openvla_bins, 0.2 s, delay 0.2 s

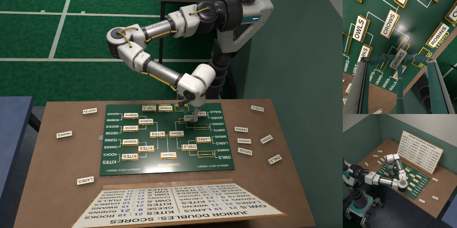R 95 10 1029, -7 50 86, -6 -86 50, 28, tips 0 -22 200, 17 10 199, -16 10 199. Base. Camera 1743, 8 -50 -87

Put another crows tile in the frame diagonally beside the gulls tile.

128 128 128 128 128 128 18 128 128 128 128 128 128 128 128 128 128 128 128
